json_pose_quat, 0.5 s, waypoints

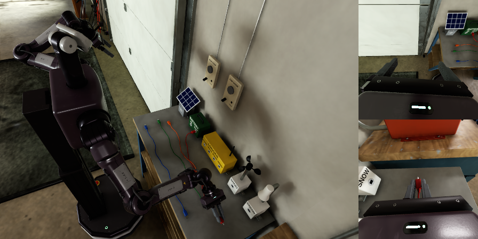R 479 -590 909, 7 -82 -57, -100 -8 0, 15. L 273 503 1232, 63 -3 -77, -10 -99 -4, 110. Base. Camera 99 -764 1909, 34 60 -73, 90 -43 7
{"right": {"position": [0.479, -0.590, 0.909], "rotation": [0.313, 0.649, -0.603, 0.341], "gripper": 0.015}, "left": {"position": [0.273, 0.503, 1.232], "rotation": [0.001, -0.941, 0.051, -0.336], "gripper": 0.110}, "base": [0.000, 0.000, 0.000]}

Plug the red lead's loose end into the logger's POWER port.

{"right": {"position": [0.494, -0.494, 0.961], "rotation": [0.247, 0.751, -0.470, 0.392], "gripper": 0.000}, "left": {"position": [0.272, 0.503, 1.232], "rotation": [0.001, -0.941, 0.051, -0.335]}}
